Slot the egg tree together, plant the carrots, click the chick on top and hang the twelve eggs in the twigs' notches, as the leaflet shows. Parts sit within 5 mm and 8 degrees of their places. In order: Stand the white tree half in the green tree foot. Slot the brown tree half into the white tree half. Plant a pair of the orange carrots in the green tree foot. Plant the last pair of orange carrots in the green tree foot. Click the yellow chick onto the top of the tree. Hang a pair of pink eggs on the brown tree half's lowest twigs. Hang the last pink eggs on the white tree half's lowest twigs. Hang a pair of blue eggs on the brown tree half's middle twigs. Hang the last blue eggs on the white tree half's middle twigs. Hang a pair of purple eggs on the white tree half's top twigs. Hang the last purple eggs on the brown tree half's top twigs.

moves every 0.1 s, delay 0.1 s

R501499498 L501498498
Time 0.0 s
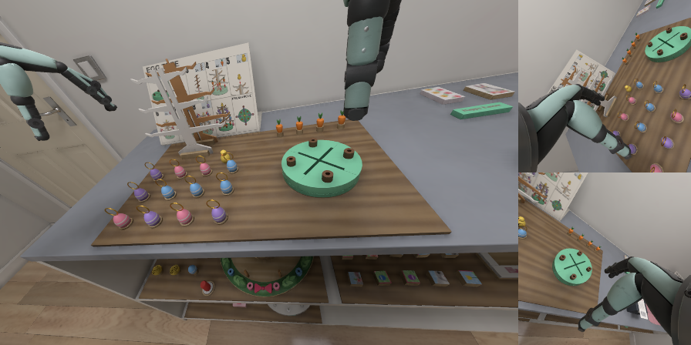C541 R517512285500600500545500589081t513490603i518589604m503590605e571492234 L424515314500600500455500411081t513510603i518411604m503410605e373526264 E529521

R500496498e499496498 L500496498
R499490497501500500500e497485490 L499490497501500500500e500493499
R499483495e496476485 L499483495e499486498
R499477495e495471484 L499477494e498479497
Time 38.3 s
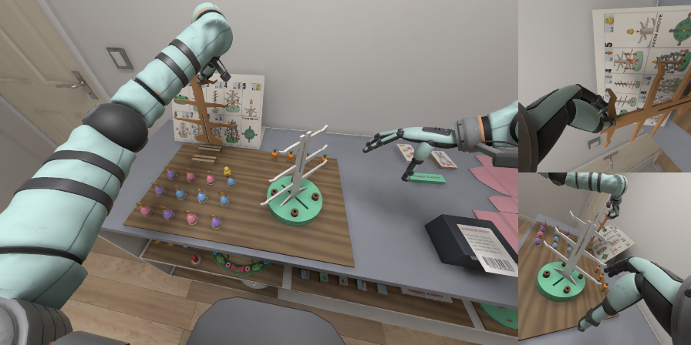C548 R571572319467594499437479575081t513490603i520589604m506590605e631551238 L453548396431571517472495404001t513467605i521454606m506453605e433542314 E510541

L528463473500509500500
L529464473500509500500
L529465473499509499500
L529465472499509499500e511481498
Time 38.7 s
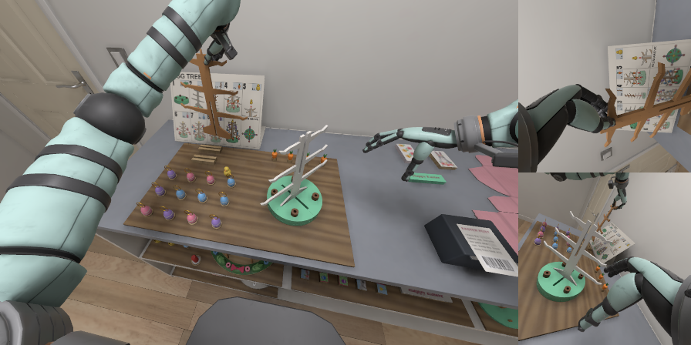C548 R571572319467594499437479575081t513490603i520589604m506590605e631551238 L466532385435571526458496409001t513467605i521454606m506453605e436537313 E510541

L528464472500509499500e513478498
L527462473500509499500e515480496
L526462473500509499500
L525461473501510499500
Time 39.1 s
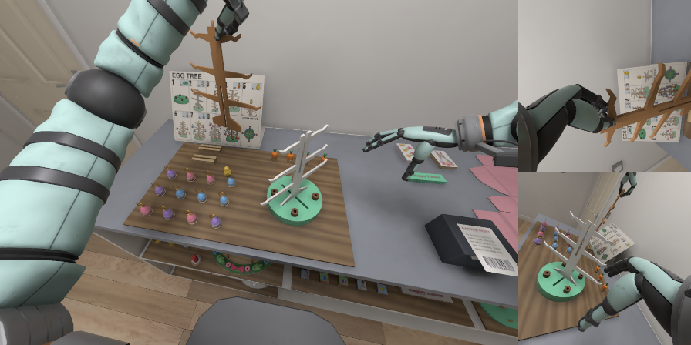C548 R571571319467594499437479575081t513490603i520589604m506590605e631551238 L479516374440572536446496416001t513467605i521454606m506453605e442528312 E510541

L525462473501510499500
L525464472501510498500
L527468470501510498500
L529472467502508499500
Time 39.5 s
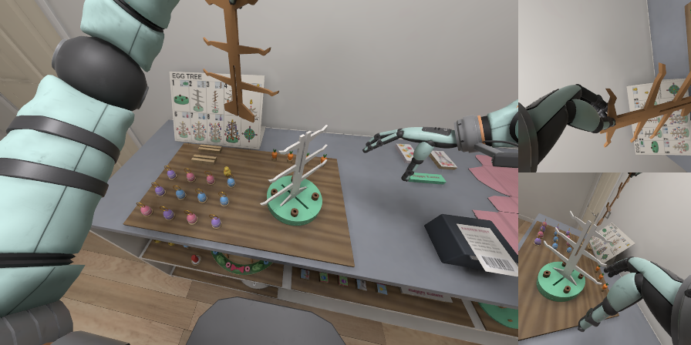C548 R571572319467594499438479575081t513490603i520589604m506590605e630551238 L492501362448573546433499426001t513467605i521454606m506453605e448518308 E510541

L531477465502506500500
L532481464501506500500
L533484463501505500500
L534487463502504500500e518481485
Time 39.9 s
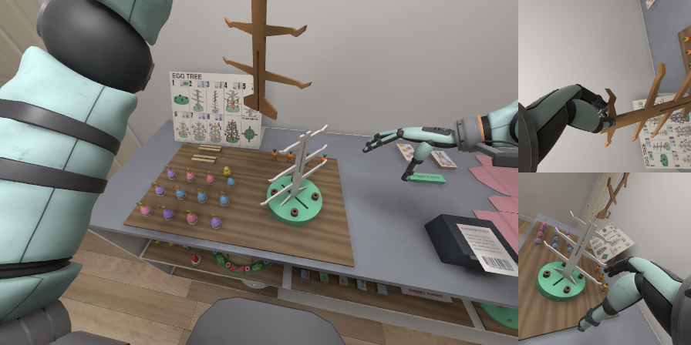C548 R571572319467594499438479575081t513490603i520589604m506590605e630551238 L507493347453571552427500432001t513467605i521454606m506453605e457510303 E510541

L534490463502504500500e517482484
L533494462501505500500e517481483
L531498464501505500500t503483493m499508496e515484484
L523503473501505500500
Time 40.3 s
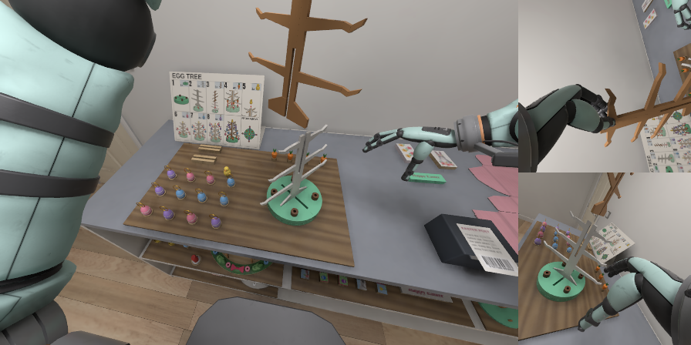C548 R571571319467594499438479575081t513490603i520589604m506590605e630551238 L522490331455569557422502437001t513467605i521454605m506453605e464501296 E510541

L514508482500505500500
L506509491
L500507497
L498503499
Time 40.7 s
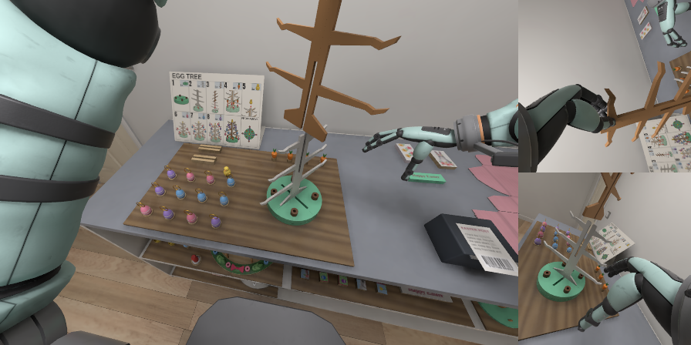C548 R571571319467594499438479575081t513490603i520589604m506590605e630551238 L527494327458569559420502440001t513467605i521454606m506453605e465501296 E510541

hold
hold
hold
hold
